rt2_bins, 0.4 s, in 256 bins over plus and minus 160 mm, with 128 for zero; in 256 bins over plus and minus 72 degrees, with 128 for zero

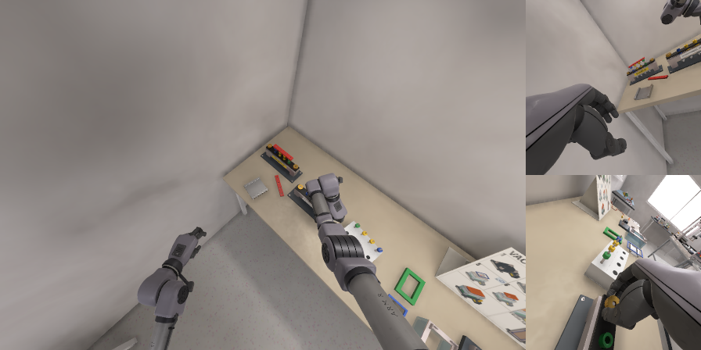R 469 -353 105, 2 -1 -100, -83 -56 -1, 20, tips 16 29 125, 22 63 125, 5 66 125, -12 43 56, -28 40 51. L 325 255 208, 33 -9 -94, -91 24 -34, 38, tips 15 -20 125, 23 -73 125, 5 -73 125, -11 -40 66, -27 -37 59. Base. Head 0 62. Camera 225 0 968, 47 0 -88, 0 -100 0

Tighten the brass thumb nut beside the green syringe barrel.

0 128 128 128 128 128 127 192 128 123 128 128 131 128 128 132 128 128 128 128 128 128 128 128 128 128 128 128 128 155 128 128 128 128 128 128 128 128 128 128 128 128 128 128 128 128 128 128 128 128
